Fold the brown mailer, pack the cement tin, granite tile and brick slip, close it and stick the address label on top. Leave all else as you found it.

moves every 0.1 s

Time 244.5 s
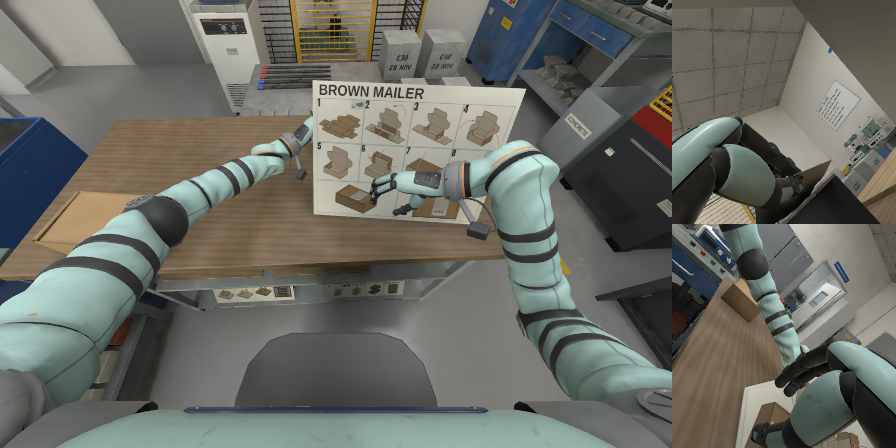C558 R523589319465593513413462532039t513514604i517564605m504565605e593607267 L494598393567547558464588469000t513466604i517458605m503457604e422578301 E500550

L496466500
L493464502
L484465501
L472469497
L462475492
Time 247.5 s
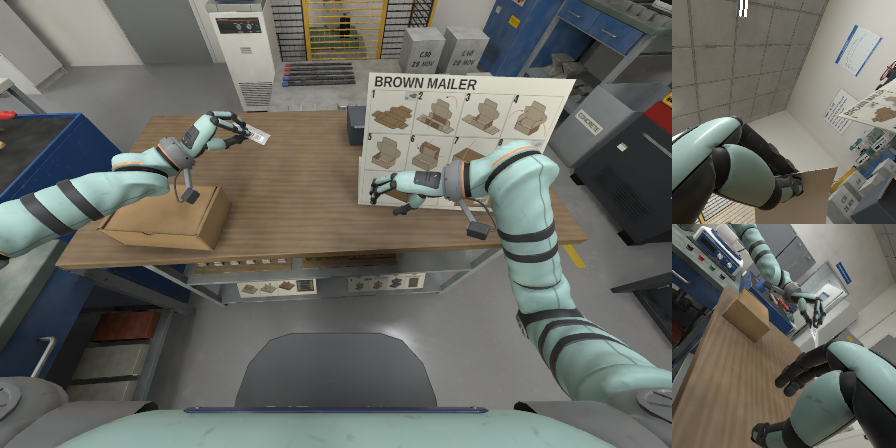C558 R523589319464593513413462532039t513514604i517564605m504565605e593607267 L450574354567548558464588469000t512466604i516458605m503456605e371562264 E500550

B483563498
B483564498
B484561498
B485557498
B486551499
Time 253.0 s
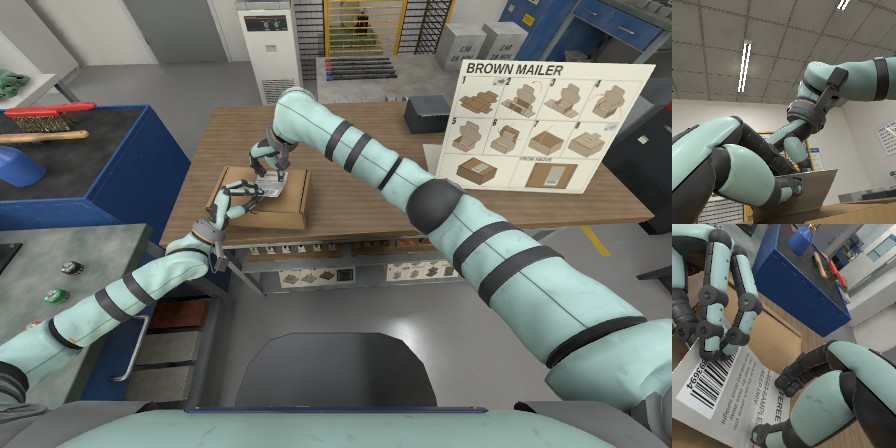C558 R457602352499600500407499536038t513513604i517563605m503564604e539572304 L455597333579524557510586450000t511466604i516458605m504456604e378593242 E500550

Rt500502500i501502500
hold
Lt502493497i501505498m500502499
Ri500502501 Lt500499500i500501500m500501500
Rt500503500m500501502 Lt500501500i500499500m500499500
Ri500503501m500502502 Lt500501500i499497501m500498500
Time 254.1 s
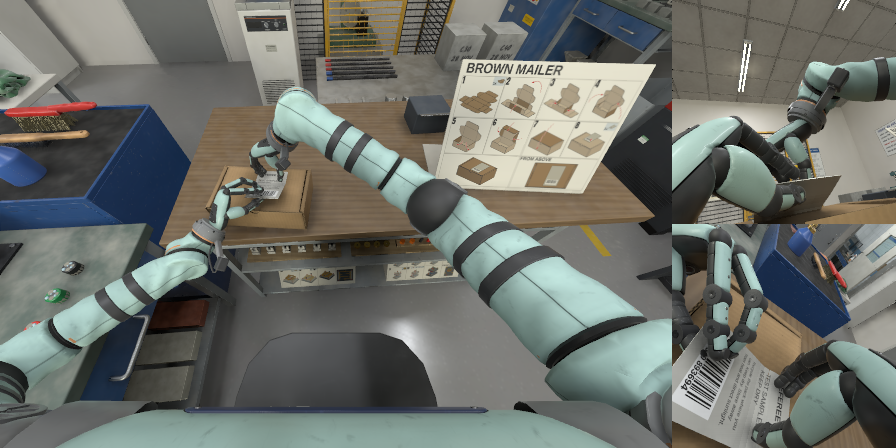C558 R457602352499600501407499536037t513514604i518563605m503564605e539572305 L455597333579524557510586450011t510473604i516451607m504449605e378593242 E500550

hold
L501499499t504503500
Rt500503500
Ri500502500m500504502 L501499498t504501500
Ri499501500 L501498495t504500500
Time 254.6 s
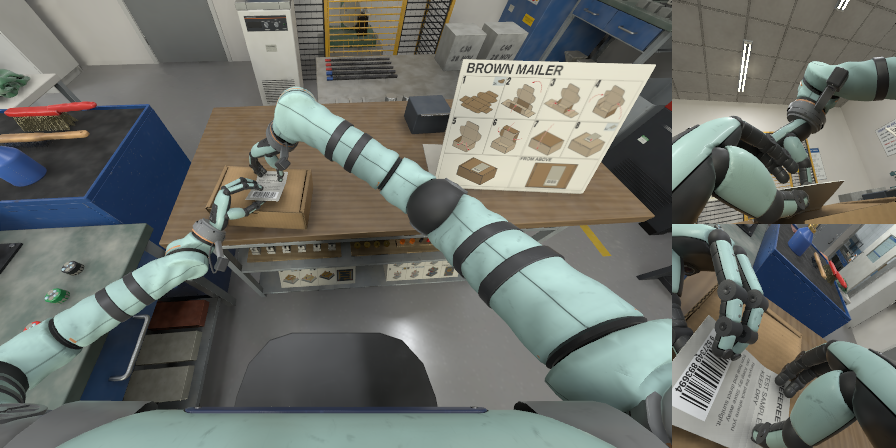C558 R457602352499600501407499536039t513514605i519567605m503564605e539572305 L455597333579524557510586450017t511477604i517448605m504448605e378593242 E500550

R502506499 L500498492t505499500
Ri499500500 L500498491
Ri500499500m500505502 L500497489
Ri500498500 L499497488t508499500
L499497489t509499500
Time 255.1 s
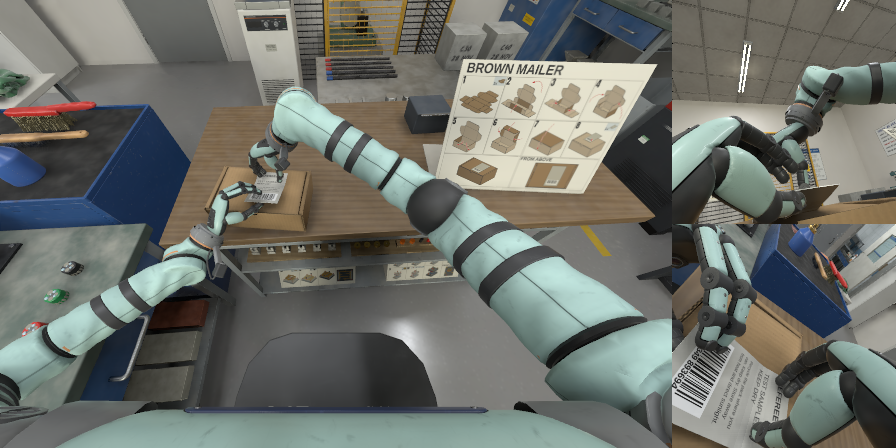C558 R457602351499600500407499536038t514514605i518566605m504563605e539572304 L455597329579524557510586450016t508476604i517448605m504448605e377593239 E500550

Rt498503500m499506503 L500497489t510498500
Ri500499501m499507503 L500497488
Rt497502500 L500496485t510499500
Ri500499500 L499496486t503499500
Rt498500500m499507502 Lt497499500
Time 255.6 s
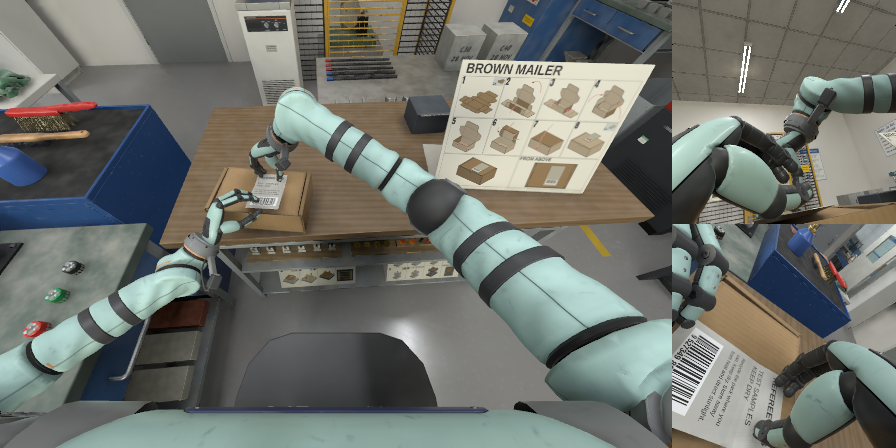C558 R457602352499600501407499536036t512517605i518565606m504564605e539572305 L454596324579524557510586450014t518475604i517448605m504448605e376592234 E500550

Rt499499500i500499500 Lt495499500
Rt499498500m499507502 L501500501
hold
Rt499498500
Rt500497500i500500499
L501499501
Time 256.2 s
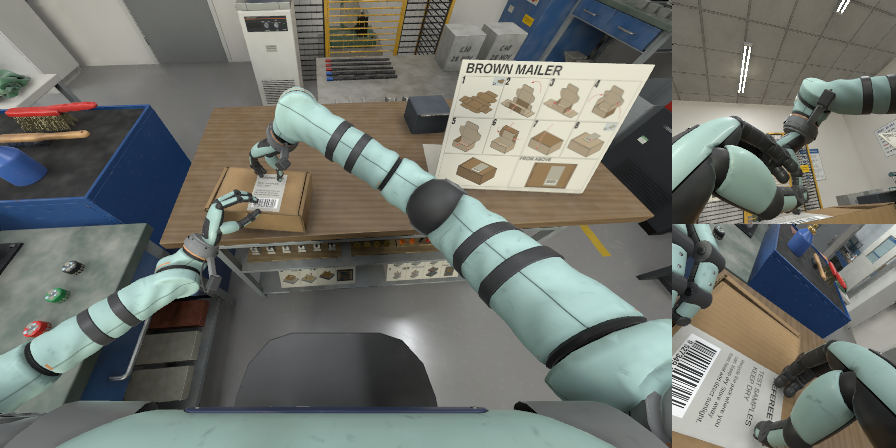C558 R457602352499600500407499536035t512516604i518564605m503564605e539572305 L454596323579524557510586450013t513474604i517448605m504448605e376592234 E500550

Rt500496500m499508502
hold
Rt500496500
hold
R502505500t500496500m499509502 L499498500
R502496495500503499500 L486492499
R501487489500507499500 L471485497
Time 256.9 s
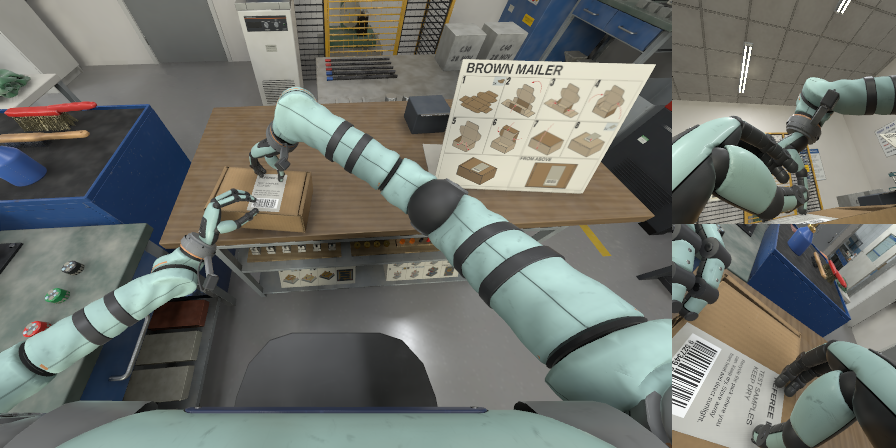C558 R457601351500600501407499538041t512512604i518564605m503568606e540572305 L452595323579524556510586450013t513474604i517448605m504448605e374589233 E500550

R499486479499511500500t501501501m500502501 L465481498
R500492471499513500500t501502500m501495499 L465480501
R501499473500512500500m501493498 L466480507
R501503481500510500500 L466482512
R500505490499506500500 L466483515
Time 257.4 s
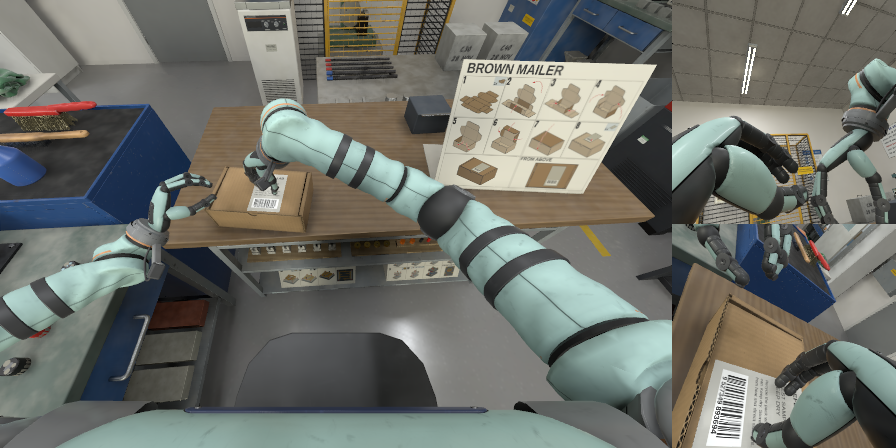C558 R457599339500600501418499557039t513514604i518564605m504566605e544576304 L432585326579524556509586449013t513474604i517448605m504448605e366568233 E500550

R500507496499503499500m500499500 L467484515
R501508498 L479489508
R501507497500501500500 L493495502
R501504497
hold
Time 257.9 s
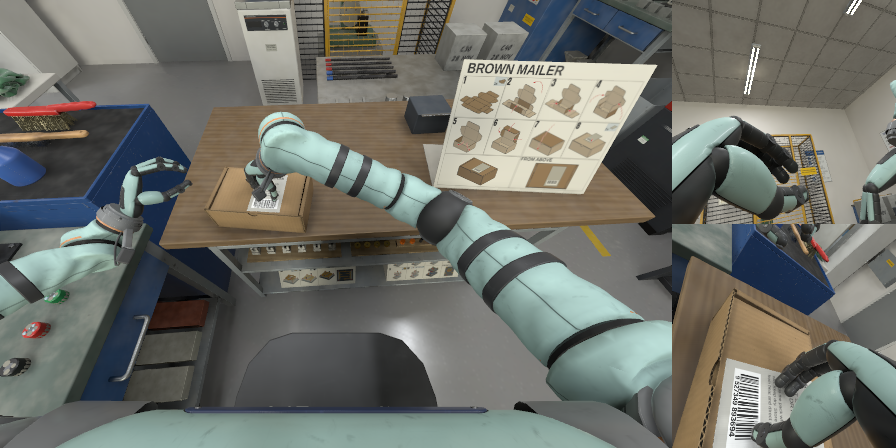C558 R457602338500600501420500560038t513514604i518564605m503565604e544578303 L422581330579524556510586449013t513474604i517448605m504448605e365561234 E500550

hold
hold
R504484499t500499501i500501501m500500502e503486506 L500498498t500504500i500496500m500495500
R508468498t500496501i500505501m501504502e508473512 L499496497t500503500i500497500m500496500
R515469497t500495500i500505500m500505500e513478510 L499496497t500507500i500493500m500492500
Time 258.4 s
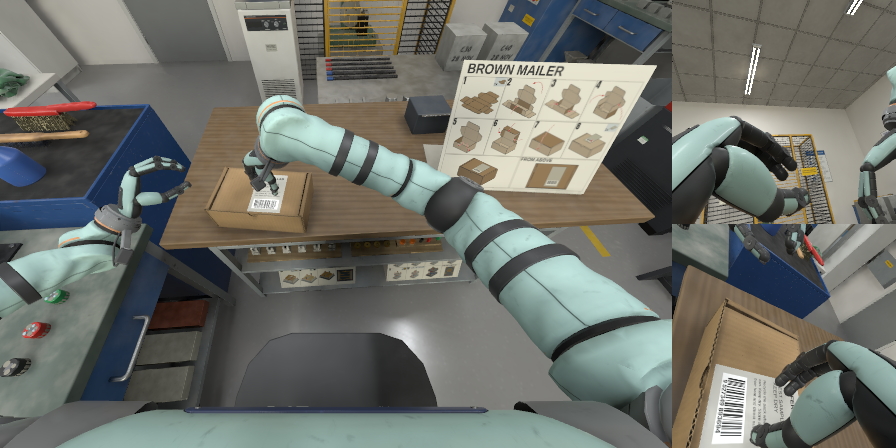C558 R459594337500600500420500560043t513512605i518567606m504567606e546572305 L422581329579524556510586449019t513477604i517445605m504445605e365561234 E500550

R522479496t500498500i500502500m500502499 L499496496t500503500i500497500m500497500
R526483496t500494500i500505500m500505499 L499496496t500507500i500493500m500493500
R526484496t500498500i500502500m500502500 L500496497t500502500i500498500m500498500
R526485496t500493500i500507500m500507500 L499496498t500507500i500493500m500494500
R528486495t500497500i500503500m500503500 L498496497t500503500i500498500m500498500
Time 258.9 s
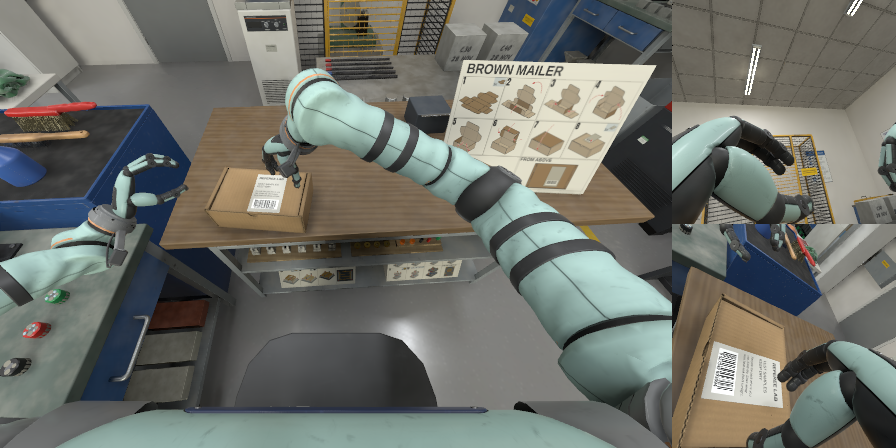C558 R472586336500600500420500560056t513505605i518574606m504574605e558568308 L421580328579524556510586449035t513484604i518437605m504437605e364559233 E500550

R534489494t500492500i500508500m500508500 L499497497t500507500i500493500m500493500
R541492492t500496500i500503500m500503500 L500496497t500502500i500498500m500498500e500497502
R545495491t500492500i500507500m500508500 L499496497t500507500i500494500m500494500e499494500
R546495492t500496500i500504500m500504500 L499496497t500502500i500498500m500499500e500497501
R545495492t500492499i500508499m500509500 L499496497t500507500i500493500m500494500e500498500
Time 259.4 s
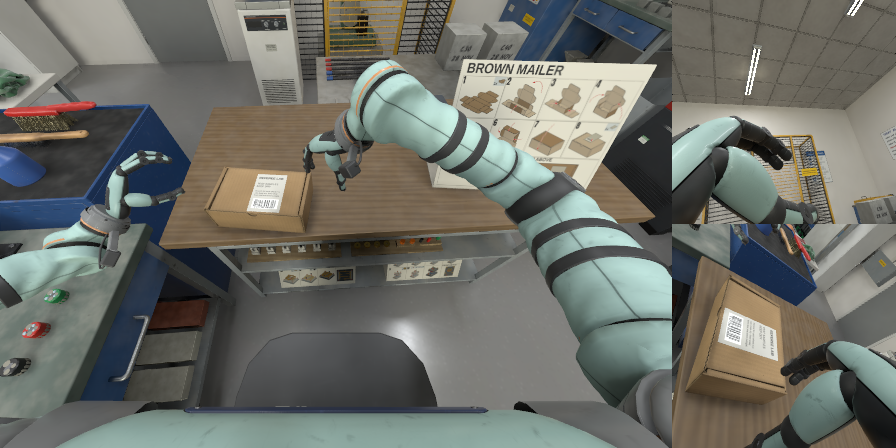C558 R495583332500600501420499560074t512496605i518582606m503582605e578568305 L419578327579524556510586449046t512490604i518431605m504431605e363555232 E500550

R541495492t500491498i500509498m500509499 L499496496t500502500i500498500m500498500e500497500
R526497494m500508499 L498497496t500507500i500494500m500493500e500497500
L498497497t500511500i500490500m500489500e500498500
Lt500513500i500488500m500487500
hold
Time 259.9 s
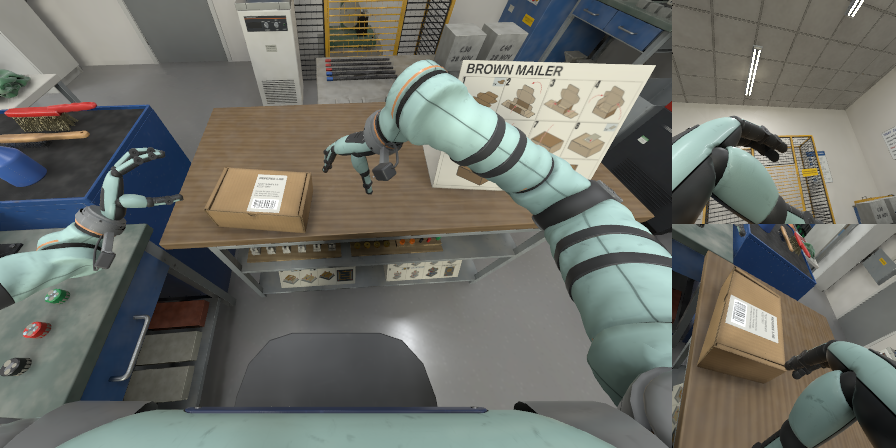C558 R504582330500600500420500560081t512488603i518591604m503591605e588568301 L418578326579524556510586449074t512504605i518417606m504417606e363554232 E500550

L501498499
hold
hold
hold
R502499499 L501498498
L501498497
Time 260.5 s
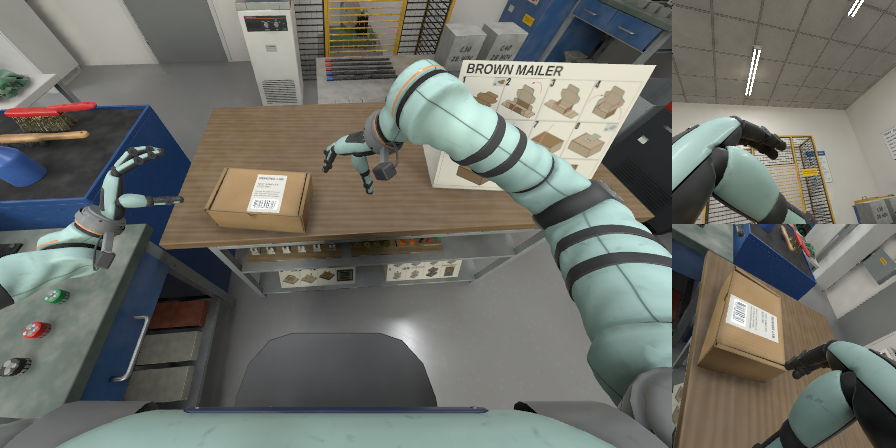C558 R504582330500600500420500560081t512488602i518591604m503591605e588568301 L418578326579524556510586449079t512506604i518416605m504415606e363553232 E500550

hold
R501498499
hold
hold
L501498499
